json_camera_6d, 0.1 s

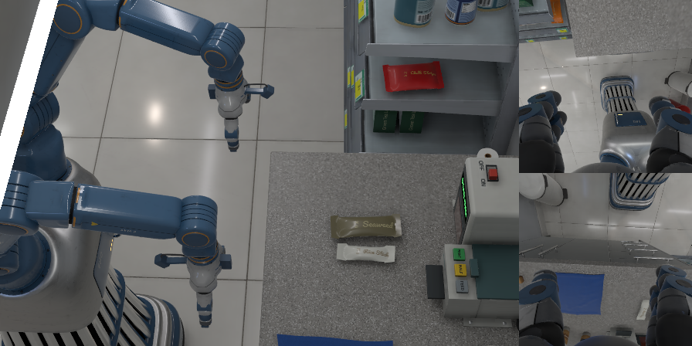R -97 211 1649, 4 59 81, 6 -81 58, 115, tips 0 -72 116, 15 70 117, -15 70 117. L -50 -117 1845, 9 58 81, -8 81 -58, 106, tips 0 65 117, 15 -63 118, -15 -63 118. Camera 2584, -5 -59 -81
{"right": {"position": [-0.097, 0.211, 1.649], "rotation": [-0.997, -0.019, 0.069, 0.056, -0.810, 0.584], "gripper": 0.115, "thumb": [0.000, -0.072, 0.116], "index": [0.015, 0.070, 0.117], "middle": [-0.015, 0.070, 0.117]}, "left": {"position": [-0.050, -0.117, 1.845], "rotation": [0.992, 0.008, -0.122, -0.078, 0.812, -0.578], "gripper": 0.106, "thumb": [0.000, 0.065, 0.117], "index": [0.015, -0.063, 0.118], "middle": [-0.015, -0.063, 0.118]}}

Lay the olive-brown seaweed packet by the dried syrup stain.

{"right": {"position": [-0.098, 0.215, 1.647], "rotation": [-0.997, -0.019, 0.069, 0.056, -0.810, 0.584], "gripper": 0.115, "thumb": [0.000, -0.072, 0.116], "index": [0.015, 0.070, 0.117], "middle": [-0.015, 0.070, 0.117]}, "left": {"position": [-0.028, -0.098, 1.852], "rotation": [0.976, -0.006, -0.219, -0.121, 0.819, -0.561], "gripper": 0.088, "thumb": [0.000, 0.055, 0.116], "index": [0.015, -0.053, 0.117], "middle": [-0.015, -0.053, 0.117]}}
